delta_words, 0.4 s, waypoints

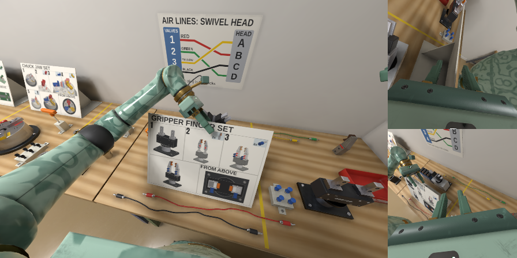R 380 99 250, -41 65 65, 85 0 53, 26. L 57 309 313, 64 58 -50, -20 -49 -84, 48. Base. Camera 1433, 0 71 70, 100 0 0

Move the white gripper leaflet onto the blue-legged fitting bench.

R right 0 L down 2 tipnear 1 close 18 B500500500
